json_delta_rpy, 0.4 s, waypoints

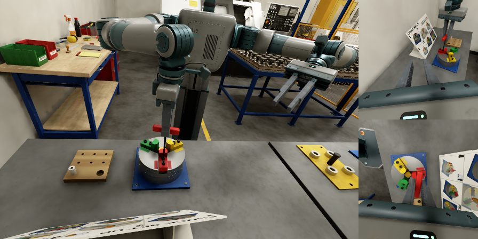R 723 -93 235, 0 0 -100, 100 -2 0, 17. L 658 247 352, 61 -57 -54, -68 -73 0, 32. Base. Camera 1147 -49 567, -83 -2 -56, -10 99 12

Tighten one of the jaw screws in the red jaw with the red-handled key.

{"right": {"position": {"x": -0.1, "y": -0.8, "z": -0.3}, "rotation": {"roll": 0.0, "pitch": 0.1, "yaw": 58.1}, "grip": 0.00}, "left": {"position": {"x": -0.3, "y": -0.2, "z": 0.2}}, "base": {"forward": -0.3, "left": -0.2, "turn_left": 0.0}}
